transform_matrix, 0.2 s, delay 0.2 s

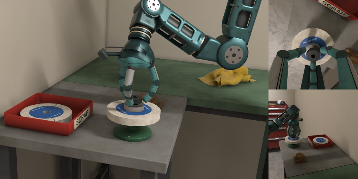R 382 98 109, 0 0 -100, -30 -95 0, 47, tips 0 -32 152, 27 16 152, -27 16 152. Base. Camera 365 1029 434, 2 -95 -31, -100 -4 6
matrix: 0.953 -0.303 -0.001 0.382 -0.303 -0.953 -0.002 0.098 -0.001 0.003 -1.000 0.109; gripper: 0.047; thumb: 0.000 -0.032 0.152; index: 0.027 0.016 0.152; middle: -0.027 0.016 0.152
base: 0.000 0.000 0.000

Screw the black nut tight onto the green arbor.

matrix: 0.560 -0.828 0.004 0.381 -0.828 -0.560 0.001 0.098 0.001 -0.004 -1.000 0.110; gripper: 0.028; thumb: 0.000 -0.022 0.152; index: 0.019 0.011 0.152; middle: -0.018 0.010 0.152
base: 0.000 0.000 0.001
